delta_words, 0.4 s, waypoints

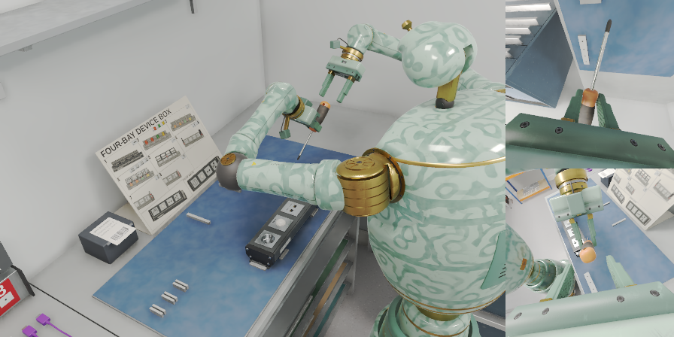R 204 604 1268, -52 72 -47, -67 0 74, 60. L 140 676 1206, 49 74 45, -68 1 73, 26. Base. Camera 904, -4 56 83, 100 8 0

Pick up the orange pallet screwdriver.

R right 0 tipaway 0 L right 1 away 1 tipaway 0 close 26 B500500500
